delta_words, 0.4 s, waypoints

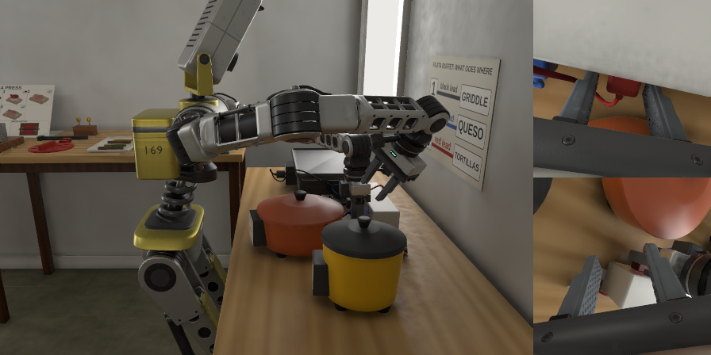R 241 312 945, -38 84 38, -51 -53 68, 44. L 239 456 1091, 6 100 0, 1 0 -100, 44. Base. Camera 504, 0 29 96, 100 1 0

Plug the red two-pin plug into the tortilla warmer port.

L left 3 up 93 tipaway 0 B500500500
